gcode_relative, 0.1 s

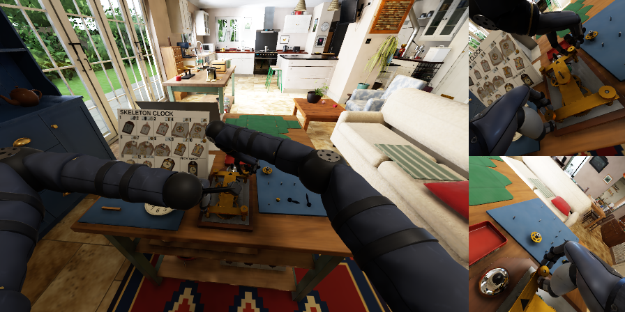R 609 -10 85, 0 0 -100, 19 -98 0, 23, tips 15 28 124, 24 66 125, 7 66 125, -9 41 66, -22 39 59. L 439 118 86, 1 0 -100, -99 -15 -1, 17, tips 14 -30 124, 24 -62 126, 5 -62 125, -10 -43 56, -22 -42 51. Base. Camera 137 7 514, 80 5 -60, 6 -100 0

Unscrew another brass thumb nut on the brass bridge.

T1 G91 G1 X0.0 Y0.0 Z0.0 A0.0 B0.0 C1.7 S19.1
T1 M100 (thumb) 0.1 -4.3 0.1
T1 M100 (index) 0.0 -1.9 0.0
T1 M100 (middle) 0.0 -2.5 0.1
T2 G91 G1 X0.0 Y0.0 Z0.0 A-0.2 B0.0 C-1.5 S19.3
T2 M100 (thumb) -0.2 2.0 0.0
T2 M100 (index) 0.0 -2.2 0.0
T2 M100 (middle) 0.0 -2.2 0.2
